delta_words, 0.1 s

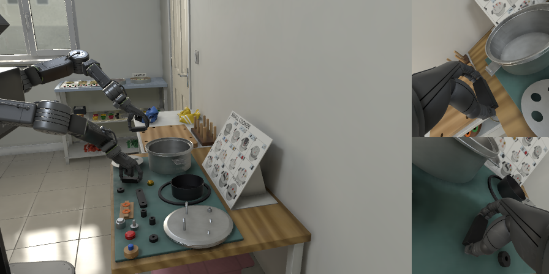R -303 599 1209, 0 100 0, 99 0 -12, 57, tips 12 5 105, 20 75 106, 5 75 105, -8 34 52, -17 33 47. L -315 472 1476, 0 100 0, -96 0 -27, 57, tips 12 -5 105, 20 -75 106, 5 -75 105, -9 -36 47, -19 -35 43. Base. Camera 624, 0 33 94, 100 0 0

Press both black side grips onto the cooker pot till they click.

R right 0 tipaway 0 close 15t503538492i498479498m500480496r500500497l500500497 L right 0 close 15t503462491i499521498m499520496r500500500l500500500
